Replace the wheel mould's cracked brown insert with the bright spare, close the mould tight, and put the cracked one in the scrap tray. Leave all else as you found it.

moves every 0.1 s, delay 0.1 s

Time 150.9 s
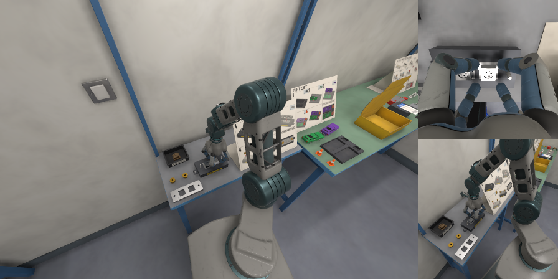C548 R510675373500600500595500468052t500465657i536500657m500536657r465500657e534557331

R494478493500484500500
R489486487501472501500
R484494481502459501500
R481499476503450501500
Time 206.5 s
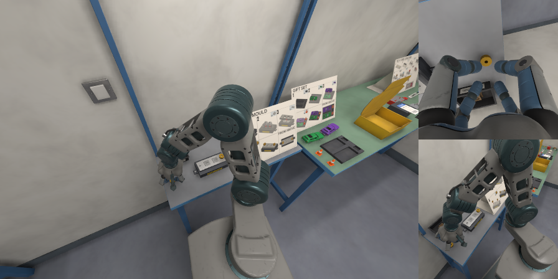C548 R455674345485598513415481550039t500471657i529500658m500529658r471500657e508558320

R497520504489500489500
R498520502493500493500
R499518501497500496500
R500514501
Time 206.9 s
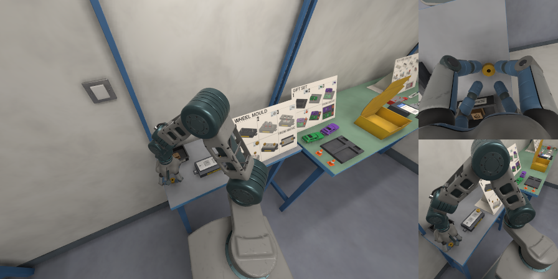C548 R455682346500600500414499551039t500471657i529500658m500529658r471500657e498564325

R500511500
R500508500
R500505500
R500502500
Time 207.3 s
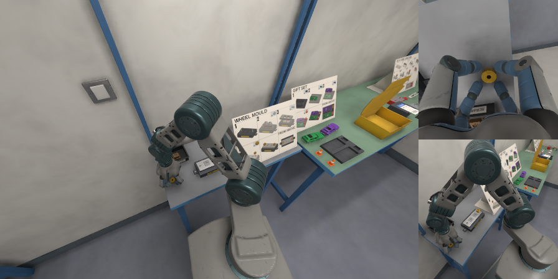C548 R455687346500600500414500551039t500471657i529500658m500529658r471500657e495565327

hold
hold
Rt500505500i495500500m500494500r505500500
Rt500510500m500490500r510500500
Rt500507500i494500500m500495500
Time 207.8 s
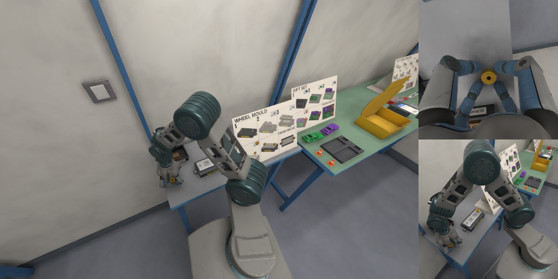C548 R455687346500600500414500551035t500473657i527500658m500527658r473500657e495566327

Rt500505500i494500500m500494500r504500500
Rt500501500i497500500m500498500
Rt500506497i492500496m500490495r508500496
Rt500510495i486500492m500483491r515500492
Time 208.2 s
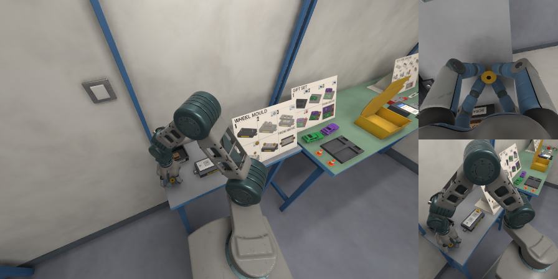C548 R455687346500600500414500551025t500479658i523500658m500523658r478500658e495565327

Rt500510495i485500492m500482491r516500492
R500499500m500484492
R500495500i487500494
R500488500
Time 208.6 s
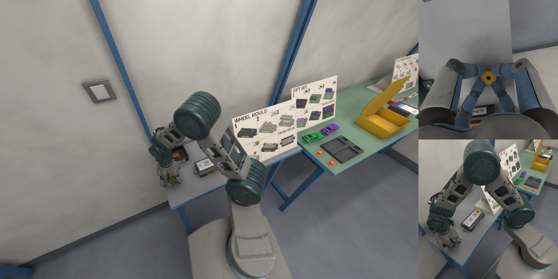C548 R455687346500600500414500551022t500480657i521500657m500521657r480500657e496565326

R500477500
R501469500500499500500
R504467502499493500500
R509470504499484500500t500510495i485500492m500482491r517500492
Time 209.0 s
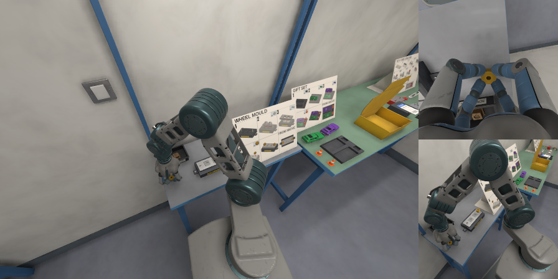C548 R455676346500600500413500549022t500480657i521500657m500521657r480500656e503560324

R516480509500469500500t500512494i482500491m500480489r519500490
R523491511500455500500t500513493i480500489m500478488r521500489
R527497513500447500500
R529499514500443499500t500513494
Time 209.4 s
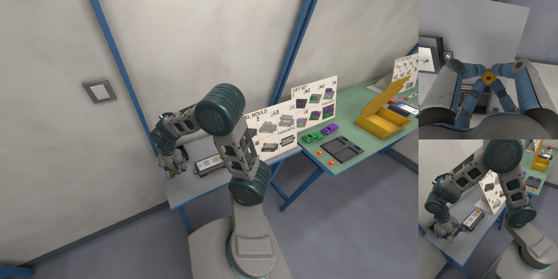C548 R462669350499600500400499500021t500481656i521500657m500521657r480500656e512558324

R530500514500441499500i481500490
R530500514500440500500
R530500515500441500500
R530500515500441500500
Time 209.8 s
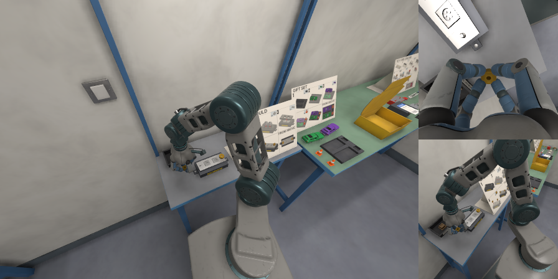C548 R475669356500600499435500424021t500481656i521500656m500521657r480500656e521557325

R529500514500442500500
R528500513501444500500
R524500511501454500500
R517502508500467500500
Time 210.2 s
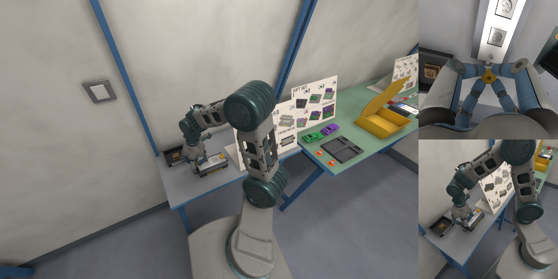C548 R487669362500600500511500401021t500481656i521500656m500521657r480500656e528557326

R509505504500481500500
R503506502500492500500
R501504500
Rt500508496i487500494m499484492r514500493
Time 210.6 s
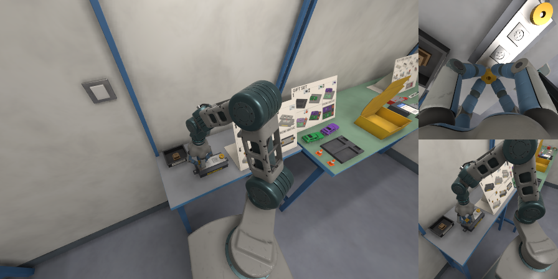C548 R490671364500600500535500406021t500481656i521500656m500521657r480500656e529558327

Rm499484492
Rm499484492
Rt500509496m499484492
R499501500
R498503500
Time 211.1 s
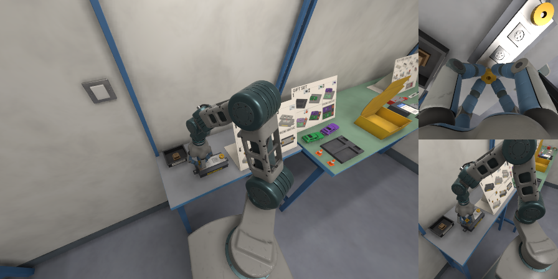C548 R491672364500600500535500406022t500480656i521500657m500521657r480500656e529558327

R498504501
R499504501
R500504500e502504501
R500504500
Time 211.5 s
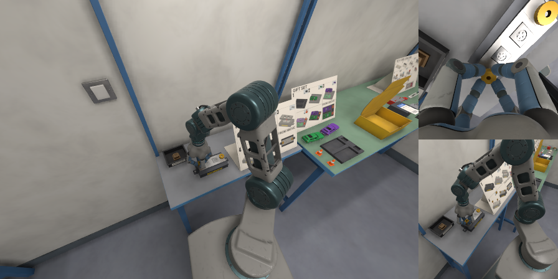C548 R490673364500600500535500406022t500480656i521500657m500521657r480500656e528559328

R500504500
R499505500
R500504500500499500500
Rt500510495i484500492m499482491r516500492
